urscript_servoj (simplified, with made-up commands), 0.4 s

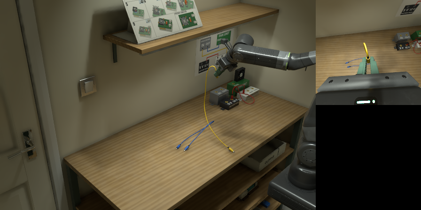R joints -22 7 81 -17 60 29, 552 76 365, 58 -3 -81, -4 -100 1, 10. Torso joints 413. Base. Camera -373 1338 1021, 64 -60 -48, -68 -73 0
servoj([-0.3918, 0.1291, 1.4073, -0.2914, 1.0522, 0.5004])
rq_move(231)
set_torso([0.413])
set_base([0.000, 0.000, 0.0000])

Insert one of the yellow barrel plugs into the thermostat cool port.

servoj([-0.3900, 0.0959, 1.1768, -0.3154, 1.1999, 0.4636])
rq_move(255)
